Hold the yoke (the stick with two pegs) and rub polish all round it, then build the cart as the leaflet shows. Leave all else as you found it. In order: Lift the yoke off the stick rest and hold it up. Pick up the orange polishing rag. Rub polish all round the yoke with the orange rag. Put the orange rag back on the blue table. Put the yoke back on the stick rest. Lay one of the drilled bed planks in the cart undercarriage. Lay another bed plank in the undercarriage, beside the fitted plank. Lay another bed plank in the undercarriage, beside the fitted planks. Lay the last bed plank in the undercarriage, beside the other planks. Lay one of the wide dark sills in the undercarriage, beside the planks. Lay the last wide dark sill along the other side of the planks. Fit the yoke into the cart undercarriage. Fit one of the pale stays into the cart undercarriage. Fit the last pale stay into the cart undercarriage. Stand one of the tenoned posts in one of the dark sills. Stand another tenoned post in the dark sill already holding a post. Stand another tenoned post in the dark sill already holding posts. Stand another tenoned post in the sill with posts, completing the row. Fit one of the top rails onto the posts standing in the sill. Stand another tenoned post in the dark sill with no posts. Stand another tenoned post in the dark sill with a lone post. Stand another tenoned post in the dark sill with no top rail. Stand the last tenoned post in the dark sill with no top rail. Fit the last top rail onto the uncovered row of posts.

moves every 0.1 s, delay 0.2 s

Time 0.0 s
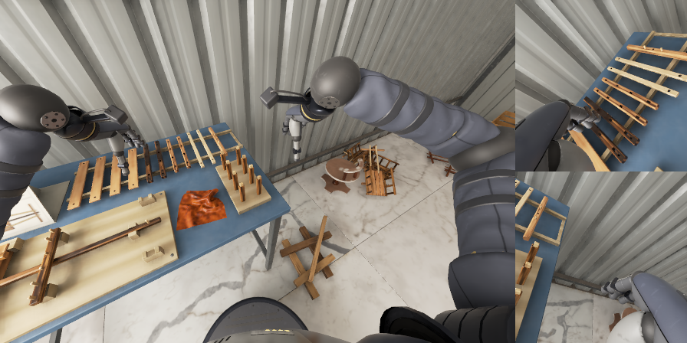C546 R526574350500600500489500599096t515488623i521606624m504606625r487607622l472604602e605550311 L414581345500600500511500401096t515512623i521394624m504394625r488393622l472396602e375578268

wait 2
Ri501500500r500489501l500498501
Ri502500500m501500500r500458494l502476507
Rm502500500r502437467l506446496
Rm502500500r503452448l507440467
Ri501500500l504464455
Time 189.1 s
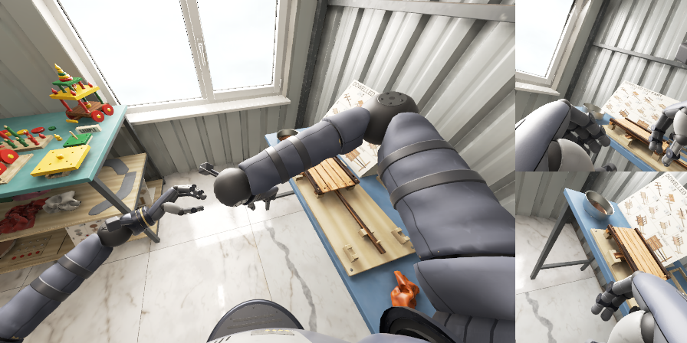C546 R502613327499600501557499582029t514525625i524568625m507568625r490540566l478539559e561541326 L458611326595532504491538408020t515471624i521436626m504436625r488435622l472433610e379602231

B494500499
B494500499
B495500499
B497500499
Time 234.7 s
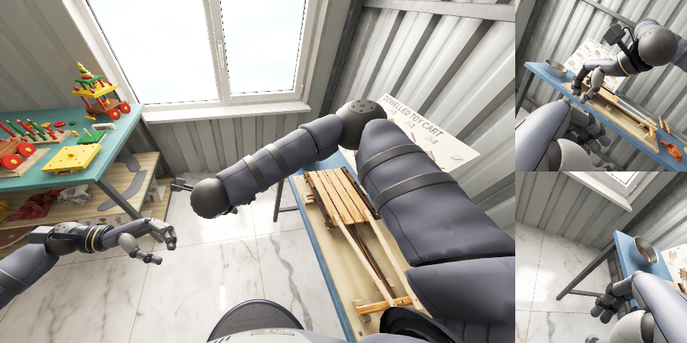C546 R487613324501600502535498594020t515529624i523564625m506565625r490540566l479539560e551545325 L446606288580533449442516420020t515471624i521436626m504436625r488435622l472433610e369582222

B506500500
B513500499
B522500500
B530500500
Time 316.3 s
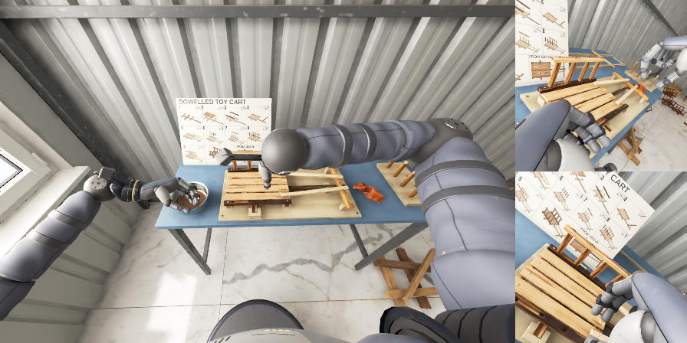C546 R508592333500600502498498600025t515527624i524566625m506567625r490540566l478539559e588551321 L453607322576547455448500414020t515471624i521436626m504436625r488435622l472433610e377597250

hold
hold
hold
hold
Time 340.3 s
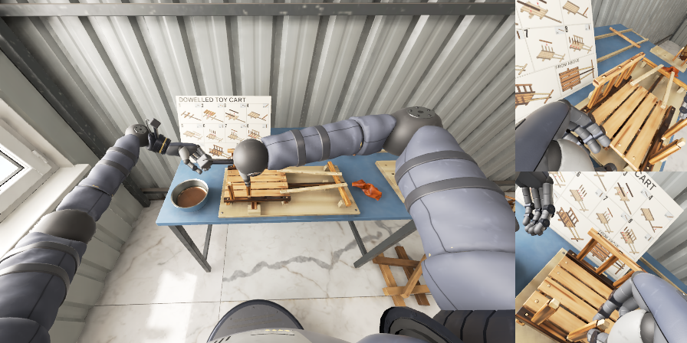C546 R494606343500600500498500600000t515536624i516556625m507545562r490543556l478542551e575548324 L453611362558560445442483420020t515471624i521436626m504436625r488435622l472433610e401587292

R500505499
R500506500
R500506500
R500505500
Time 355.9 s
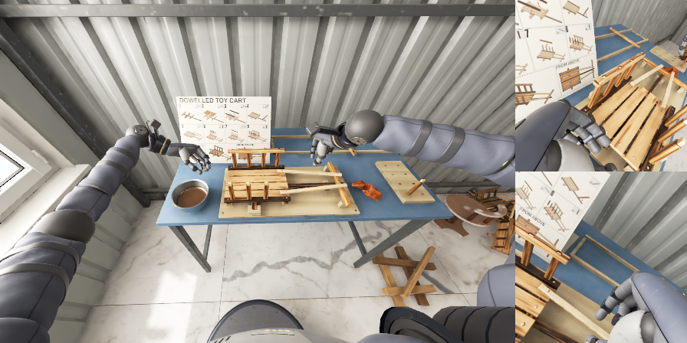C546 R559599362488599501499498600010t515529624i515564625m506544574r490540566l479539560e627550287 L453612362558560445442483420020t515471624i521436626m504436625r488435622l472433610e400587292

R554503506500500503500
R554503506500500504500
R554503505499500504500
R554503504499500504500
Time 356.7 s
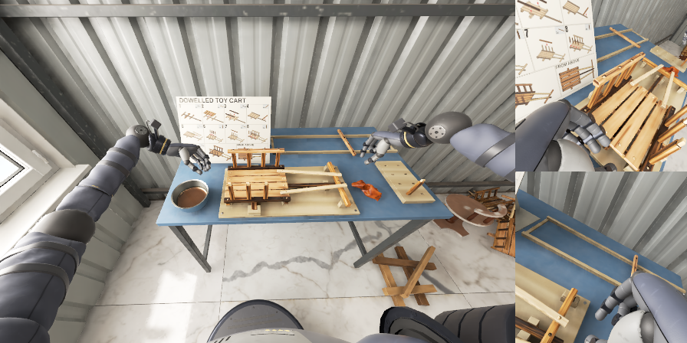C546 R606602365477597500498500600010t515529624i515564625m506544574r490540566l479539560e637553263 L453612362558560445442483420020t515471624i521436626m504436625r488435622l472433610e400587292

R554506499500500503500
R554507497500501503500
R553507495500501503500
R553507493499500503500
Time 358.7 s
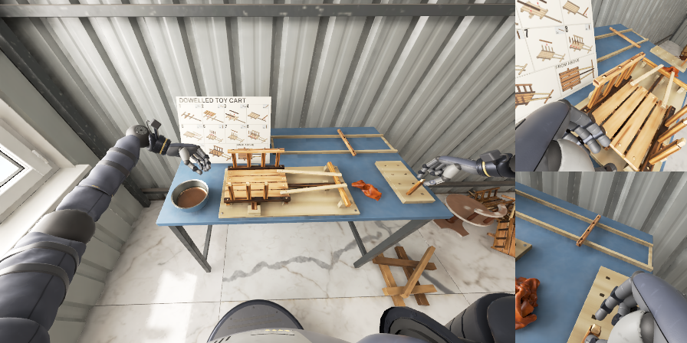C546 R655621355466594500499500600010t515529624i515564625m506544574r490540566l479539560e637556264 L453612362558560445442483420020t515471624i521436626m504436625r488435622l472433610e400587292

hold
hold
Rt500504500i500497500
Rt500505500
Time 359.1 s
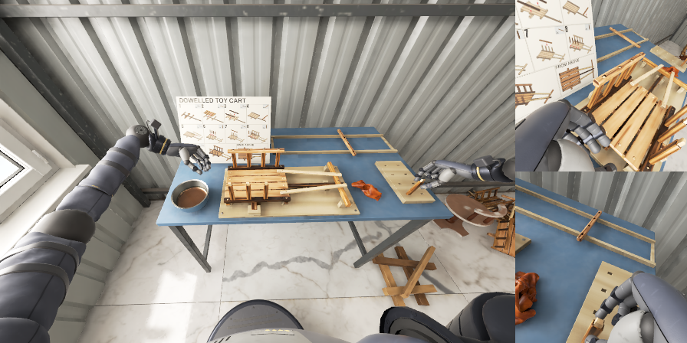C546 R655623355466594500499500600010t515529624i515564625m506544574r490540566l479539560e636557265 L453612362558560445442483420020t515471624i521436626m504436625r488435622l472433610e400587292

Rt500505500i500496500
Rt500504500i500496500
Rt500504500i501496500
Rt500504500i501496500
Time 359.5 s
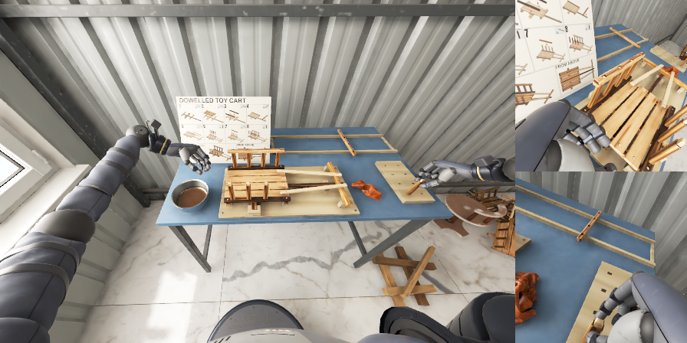C546 R655623355466594500499500600003t515534624i516560625m506544574r490540566l479539560e636557265 L453612362558560445442483420020t515471624i521436626m504436625r488435622l472433610e400587292

Rt500501500i500499500
Rt500504498i500496498l500500499
Rt501509497i501491497m500500497r500500497l500500497
Rt501512496i502489496
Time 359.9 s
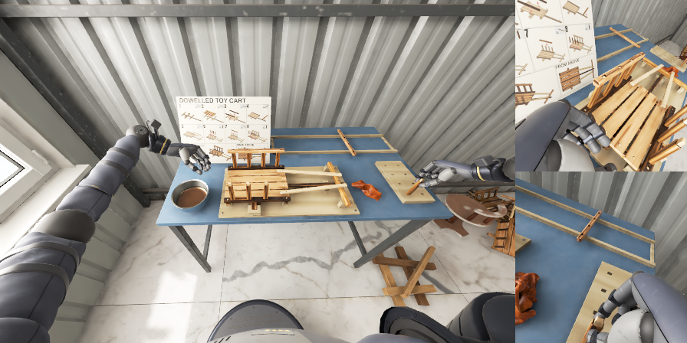C546 R655623355466594500499500600000t515536624i516558625m506544574r490540566l479539559e636557265 L453612362558560445442483420020t515471624i521436626m504436625r488435622l472433610e400587292

Rm500500497r500500497l501500497
R500496500m500500497r500500497l501501498
R500493500m500500497l501501498
R499490499m500500497r500500497l500500498
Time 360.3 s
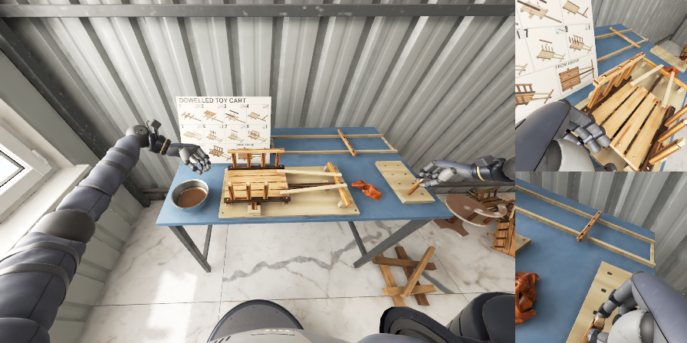C546 R655622355466594500499500600000t515537624i516557625m506544570r490540561l479540556e636557265 L453612362558560445442483420020t515471624i521436626m504436625r488435622l472433610e400587292

R498486500
R495477507m500500497r500501497l500500498
R489469514
R475468518500499500500
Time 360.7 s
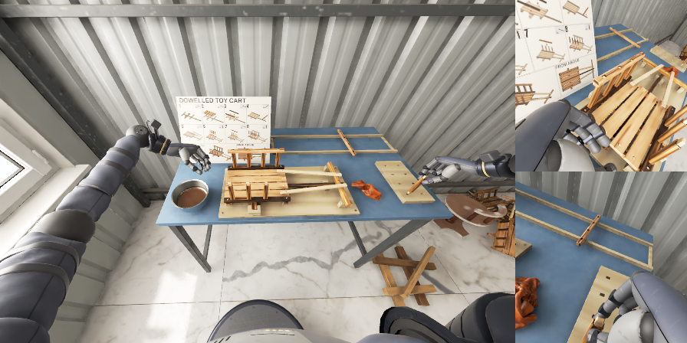C546 R654616356466594500500500600000t515537624i516557625m507544567r490540559l479540554e637556264 L453612362558560445442483420020t515471624i521436626m504436625r488435622l472433610e400587292

R462471518m500500497r500501498l500501498
R453477514
R450483509
R448487505t502511496m500501499r499502499l500501500
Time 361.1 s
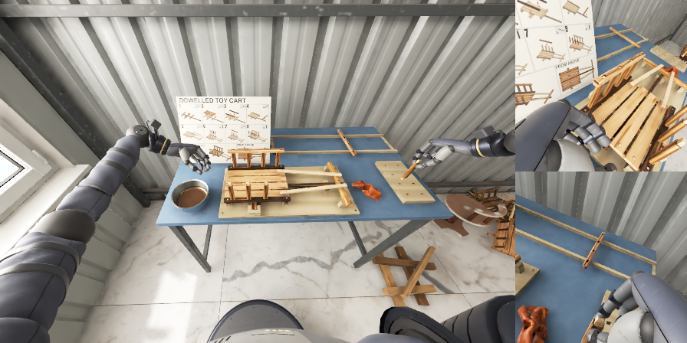C546 R636603364466594499499500600000t515537624i516557625m507544563r490542556l478541551e637554263 L453612362558560445442483420020t515471624i521436626m504436625r488435622l472433610e401587292

R447489504
R446492502
R446493500
R446495498
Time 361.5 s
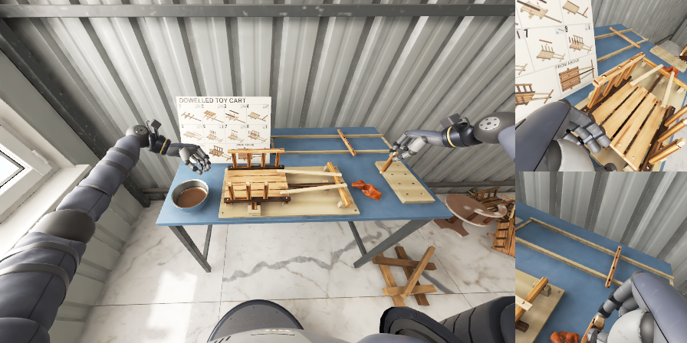C546 R613598365466594500499500600000t515537624i516557625m507545563r490543556l478542551e637553262 L453612362558560445442483420020t515471624i521436626m504436625r488435622l472433610e400587292

R446497497
R445498496
R446498496500499501500e496498513 Le500500500
R446499495
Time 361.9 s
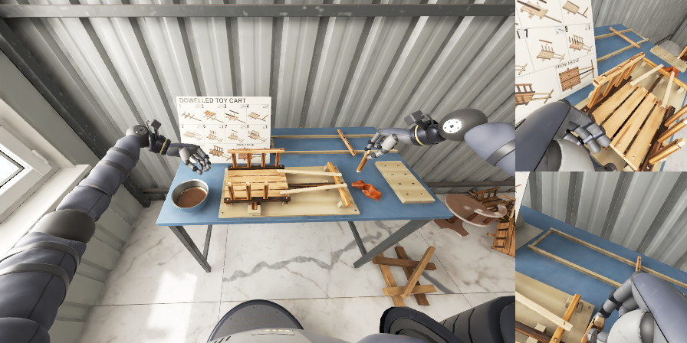C546 R589597364466594500499500600000t516537624i516557625m507545563r490543556l478542551e637554264 L453612362558560445442483420020t515471624i521436626m504436625r488435622l472433610e400587292

R446499493
R446502491
R447503491
R447504490
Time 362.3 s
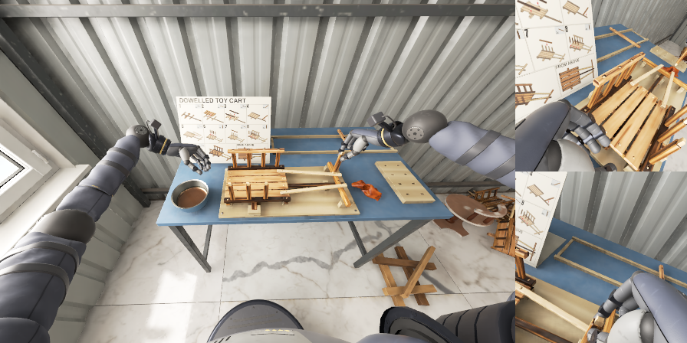C546 R566597361466594499498500600000t516537624i516557625m507545563r490543556l478542551e634554272 L453612362558560445442483420020t515471624i521436626m504436625r488435622l472433610e400587292

R447505488e486500529
R448506486e483501530
R449507484e481502531
R452511479
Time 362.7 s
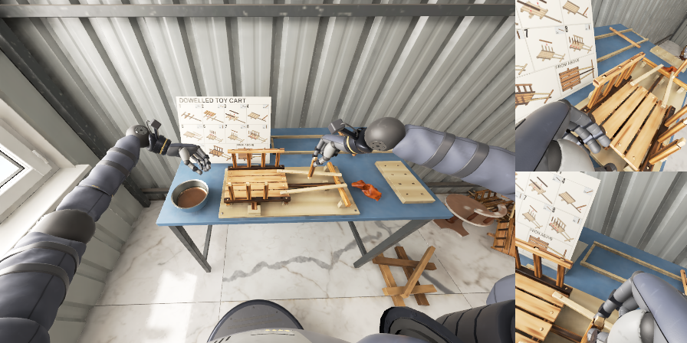C546 R543600355466594499498500600000t516537624i516557625m507545563r490543556l478542551e629554284 L453612362558560445442483420020t515471624i521436626m504436625r488435622l472433610e401587292

R457514476
R469515476
R481513479
R492508487
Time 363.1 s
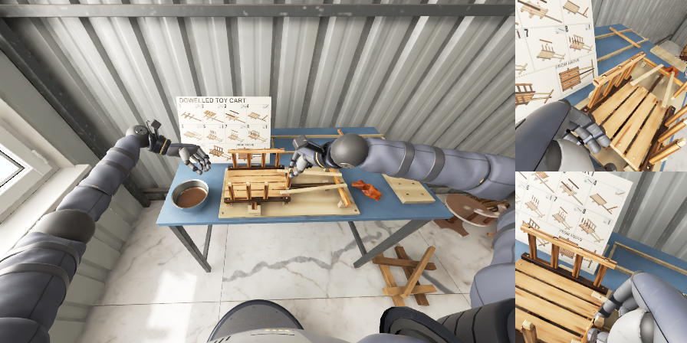C546 R526606346466594500498500600000t516537624i516557625m507545563r490543556l478542551e621558295 L453612362558560445442483420020t515471624i521436626m504436625r488435622l472433610e401587292

R498503495
hold
hold
R500501500500503500500
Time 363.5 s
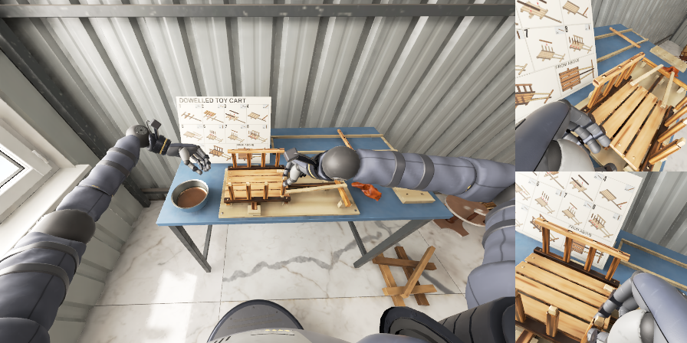C546 R525607344466594499498500600000t516537624i516557625m507545563r490543556l478542551e620559296 L453612362558560445442483420020t515471624i521436626m504436625r488435622l472433610e400587292

R501502500500506500500
hold
R500500500501502500500
hold
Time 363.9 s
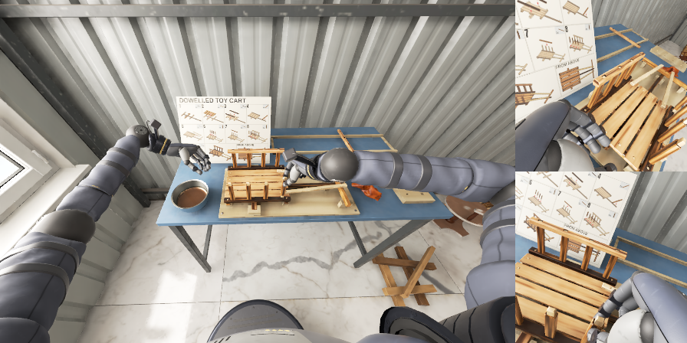C546 R525608344466594501503500600000t516537624i516557625m507545563r490543556l478542551e620560297 L453612362558560445442483420020t515471624i521436626m504436625r488435622l472433610e401587292

hold
R500502499
R500503499
R500504499
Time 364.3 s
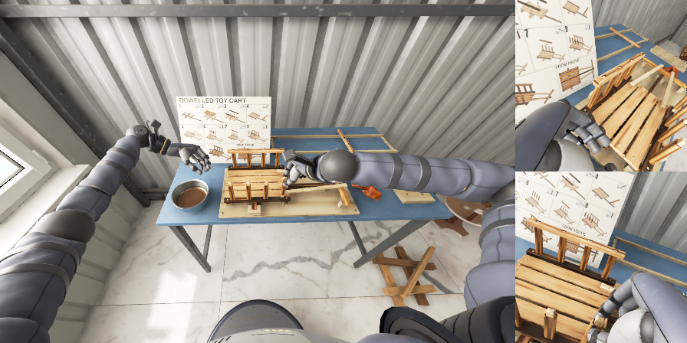C546 R525608344466594502504499600000t516537624i516557625m507545563r490543556l478542551e619560297 L453612362558560445442483420020t515471624i521436626m504436625r488435622l472433610e401587292

R500505500
R500506500
R500505500
hold
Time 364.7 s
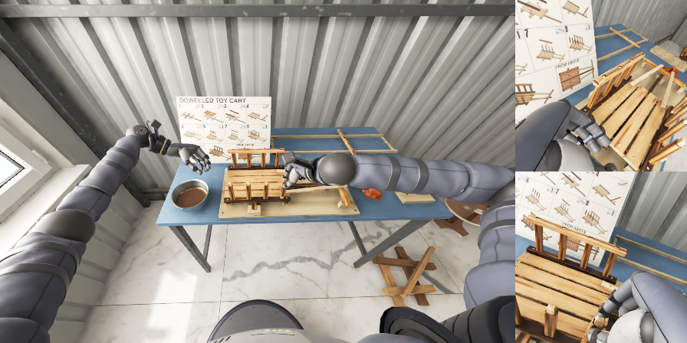C546 R525610344466594502504499600000t516537624i516557625m507545563r490543556l478542551e619561297 L453612362558560445442483420020t515471624i521436626m504436625r488435622l472433610e400587292

hold
hold
R500504499
R500506500
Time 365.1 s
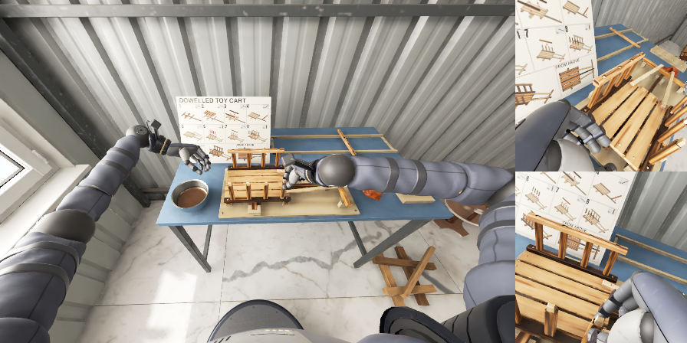C546 R525611344466594502504499600000t516537624i516557625m507545563r490543556l478542551e619561297 L453612362558560445442483420020t515471624i521436626m504436625r488435622l472433610e401587292

R500504500
Rt501508498i501492498
Rt500503499i500497499
Rt500499500i500501500
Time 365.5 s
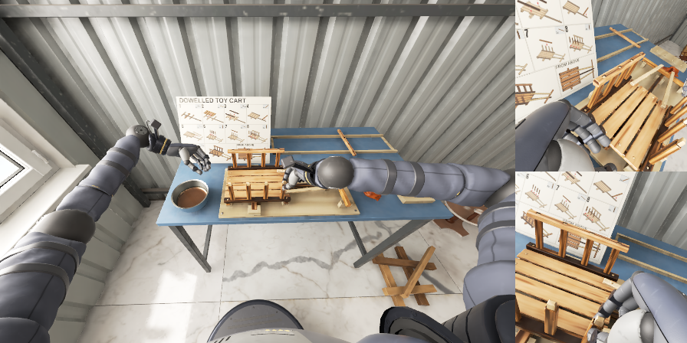C546 R525612343466594502504499600000t516537624i516557625m507545563r490543556l478542551e619562297 L453612362558560445442483420020t515471624i521436626m504436625r488435622l472433610e400587292

Rt500498500i500502500
Rt500497500i500503500
Rt500496500i499504500
Rm500500502r500499501l500499501
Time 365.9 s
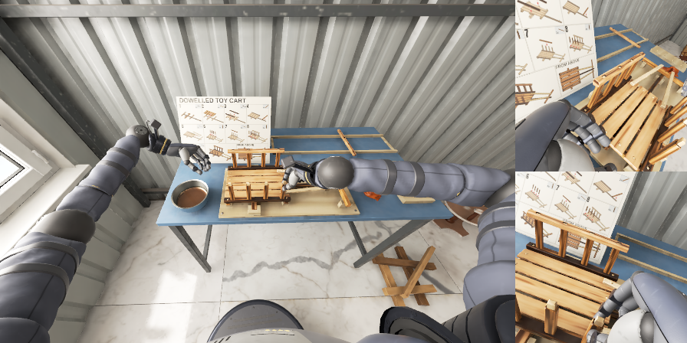C546 R525612343466594502504499600003t515534624i516560625m507545563r490543556l478542551e619562297 L453612362558560445442483420020t515471624i521436626m504436625r488435622l472433610e400587292

R500500500t500497500m500501504r500499502l500500503
Rt500498500i500502500m500499505r500498506l500499504
Rt500498500m500498507r500499504l501498506
R500499500m500499504r501497504l501498504 L500497500
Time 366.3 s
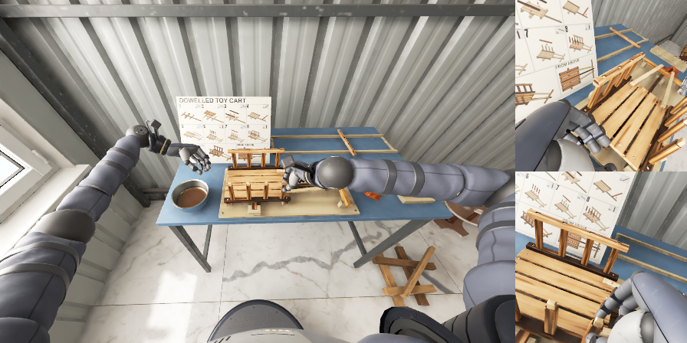C546 R525613343466594502504499600009t515531624i515563625m507545566r490542559l478541554e619562297 L453612362558560445442483420020t515471624i521436626m504436625r488435622l472433610e401587292

R500491500m499501503r500498504l501500502 L500484500
R500481500m499500502r500499503l501500502e501488501 L500469500
R500471499m500500502 L500458500
R500465499m500500502r500501501 L500453500
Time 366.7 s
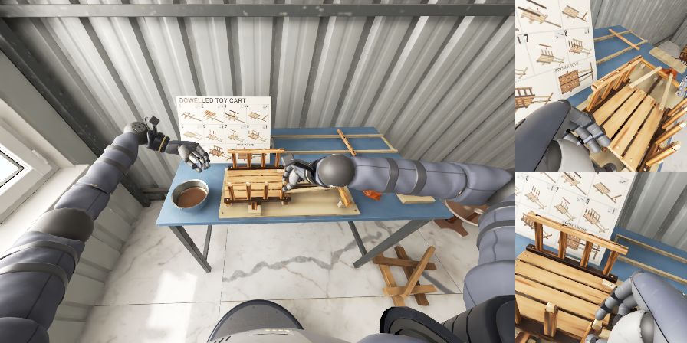C546 R525607344466594502504499600010t515530624i516564625m506544572r490539564l479540559e619560297 L453602362558560445443483420020t515471624i521436626m504436625r488435622l472433610e400584292

R500467499m500500502r500501501l500499501 L500451499
R500474500r500501501 L500452500
R500485500 L500453500
L500455500e500475508
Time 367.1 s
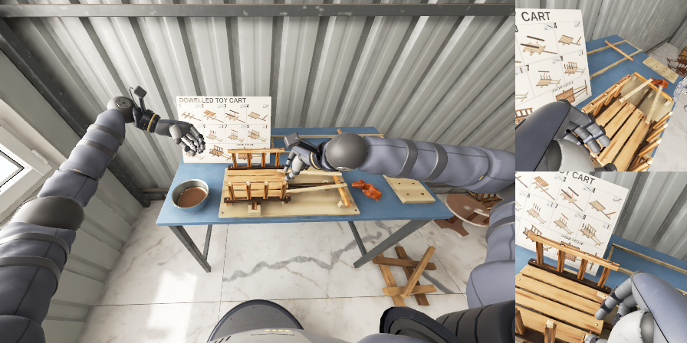C546 R525595343466594503504499600010t515529624i516564625m506544574r490540566l479539560e620554297 L453584362558560445443483420020t515471624i521436626m504436625r488435622l472433610e398576295

L500463500
L500473500
L501485500
L500495500
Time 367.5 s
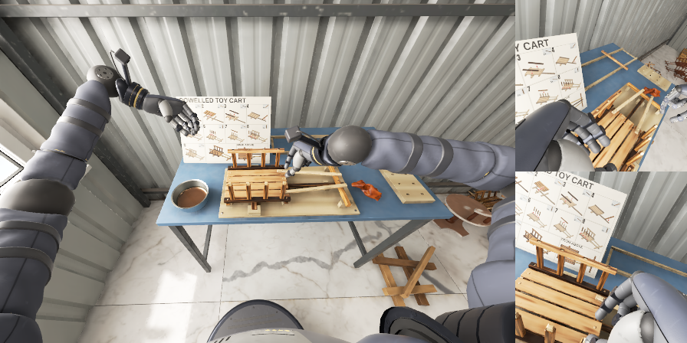C546 R525594343466594502504499600010t515529624i516564625m506544574r490540566l479539560e620554297 L453567362558560445443483420020t515471624i521436626m504436625r488435622l472433610e399568298

hold
hold
hold
B501500495
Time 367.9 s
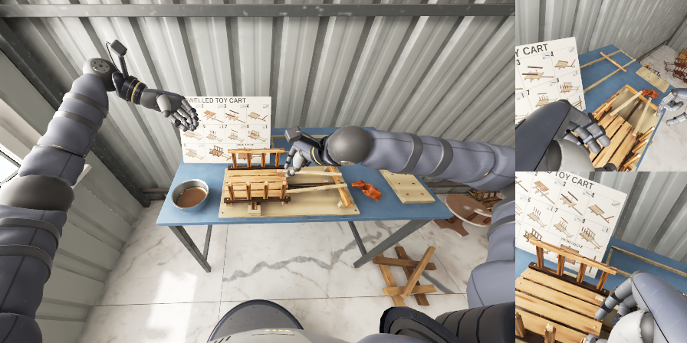C546 R525594343466594502504499600010t515529624i516564625m506544574r490540566l479539560e620554297 L453567362558560445442483420020t515471624i521436626m504436625r488435622l472433610e399567298

B503500488
B505500478
R501500501 L502500501 B508500470
B510500461
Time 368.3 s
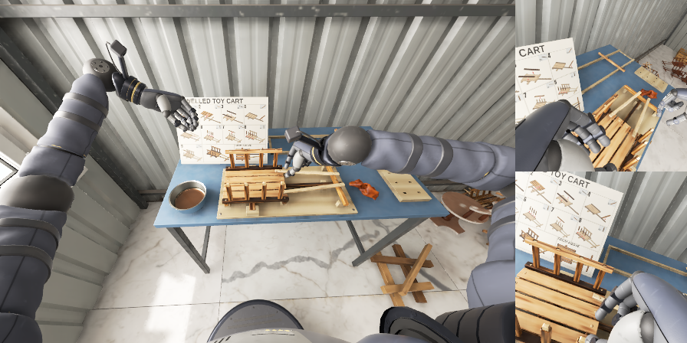C546 R525594343466594502504499600010t515529624i516564625m506544574r490540566l479539560e619554298 L453567362558560445443483420020t515471624i521436626m504436625r488435622l472433610e398567297

R502500501 B512500454
B513499447
L501500500 B515499440
B516499435
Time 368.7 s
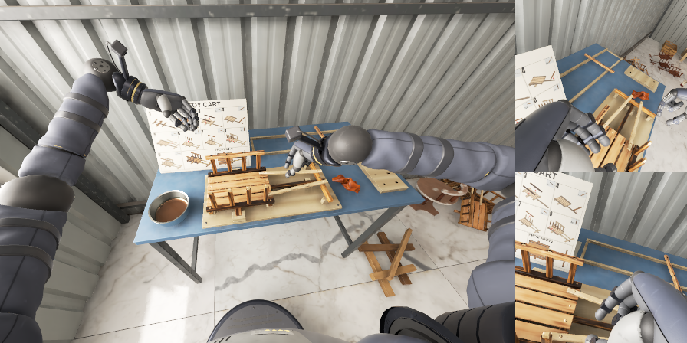C546 R526594344466594502504499600010t515529624i516564625m506544574r490540566l479539560e620554297 L453567362558560445443483420020t515471624i521436626m504436625r488435622l472433610e399567298

B518499430
L501500500 B519499426
B520499422
R501500499 B520498420
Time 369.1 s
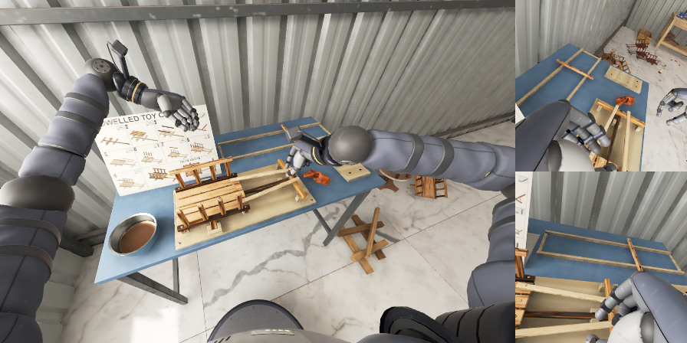C546 R526594343466594502504499600010t515529624i516564625m506544574r490540566l479539560e618553299 L453567362558560445442483420020t515471624i521436626m504436625r488435622l472433610e397567294

B521498419
B521498420
B520498420
B520498421
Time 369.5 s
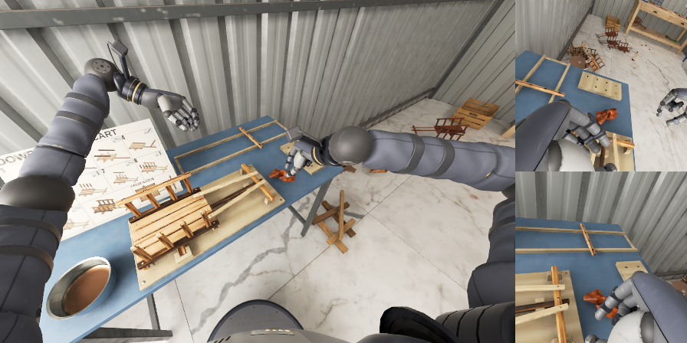C546 R526594343466594502504499600010t515529624i516564625m506544574r490540566l479539560e620554297 L453567362558560445442483420020t515471624i521436626m504436625r488435622l472433610e399567298

B520498424
B519498428
B517499432
B516499438
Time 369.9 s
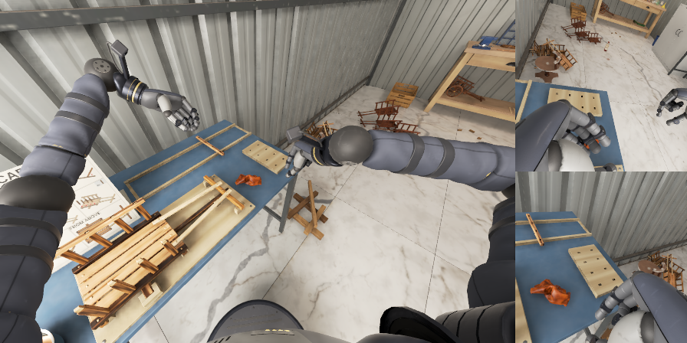C546 R526594343466594502504499600010t515529624i516564625m506544574r490540566l479539560e620554297 L453567362558560445442482420020t515471624i521436626m504436625r488435622l472433610e399567298

B514499443
B513499449
B511499457
R499500500 B509499465
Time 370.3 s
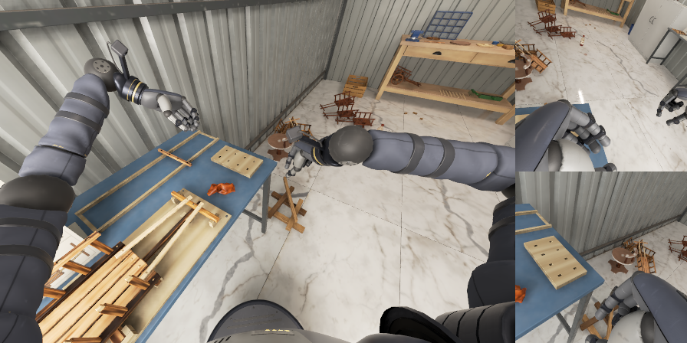C546 R526594343466594502504499600010t515529624i516564625m506544574r490540566l479539560e620554297 L453567362558560445442482420020t515471624i521436626m504436625r488435622l472433610e399567298

L498500499 B507499473
B505499481
R499499499 B502499490
R498499500 L499499499 B500499499
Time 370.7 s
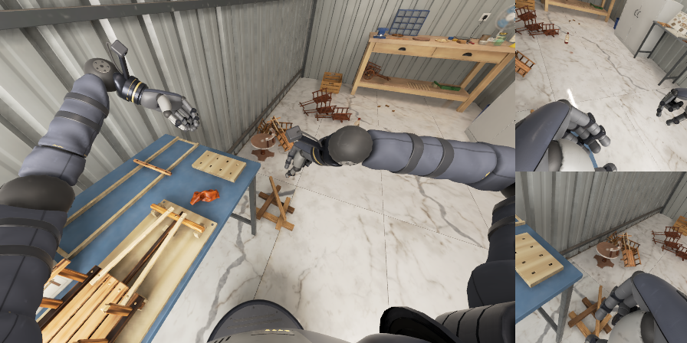C546 R525594343465594502504499600010t515529624i516564625m506544574r490540566l479539560e620554297 L453567362558560445442482420020t515471624i521436626m504436625r488435622l472433610e399567298

B500499507
B501499516
R500500500 B502499525
L498501500 B502499534
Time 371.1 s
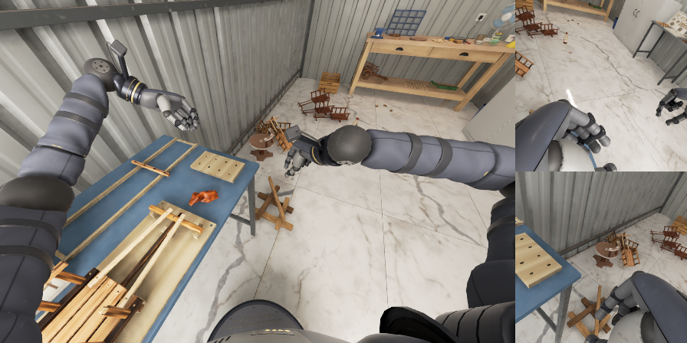C546 R525594344465594502504499600010t515529624i516564625m506544574r490540566l479539560e619554298 L453566362558560445442483420020t515471624i521436626m504436625r488435622l472433610e399567299

R499500500 B502499542
B503499549
L499499499 B504500555
R499500500 B504500561
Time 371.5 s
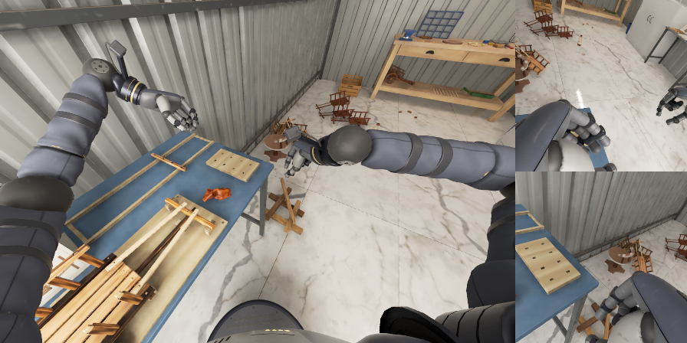C546 R525594344466594502504499600010t515529624i516564625m506544574r490540566l479539560e619554297 L452567362558560445442483420020t515471624i521436626m504436625r488435622l472433610e399567298

R499500500500499500500 B504500567
R499500500 L499500500500499500500 B505500572
B505500576
L499500499 B505500579
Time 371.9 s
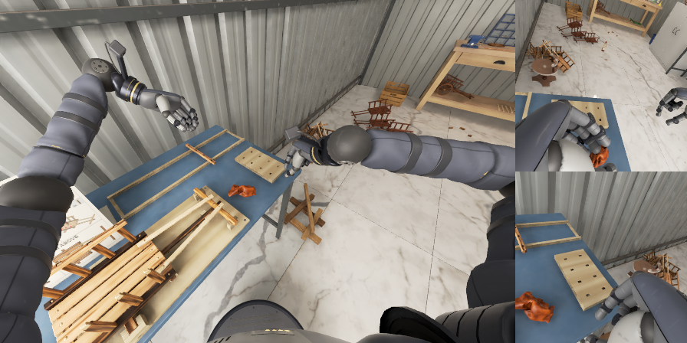C546 R525594344465594502503499600010t515529624i516564625m506544574r490540566l479539560e619554297 L452567362558560445443482420020t515471624i521436626m504436625r488435622l472433610e398567298

B506500582
B506500583
B506500584
B506500584
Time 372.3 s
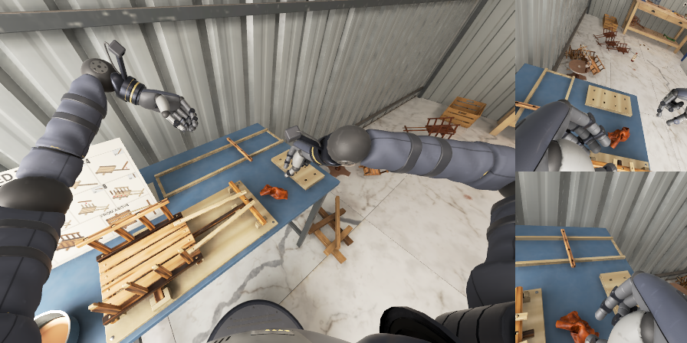C546 R525594344466594502503499600010t515529624i516564625m506544574r490540566l479539560e622554293 L452567362559560446443482420020t515471624i521436626m504436625r488435622l472433610e401567301

B505500583
B505500580
B505500576
B505499572
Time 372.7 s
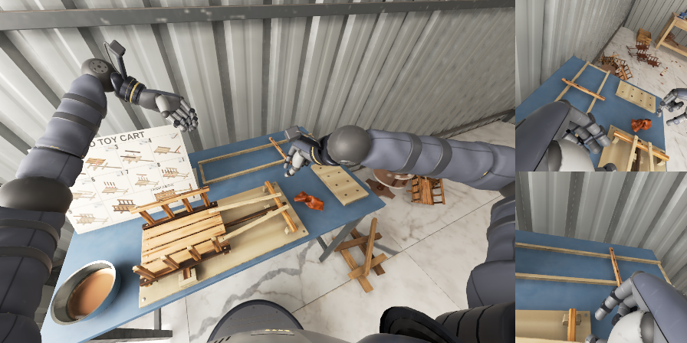C546 R525594344466594502503499600010t515529624i516564625m506544574r490540566l479539560e622554294 L452567362559560446443483420020t515471624i521436626m504436625r488435622l472433610e401567300

B505499567
B505499562
B504499556
B504499549
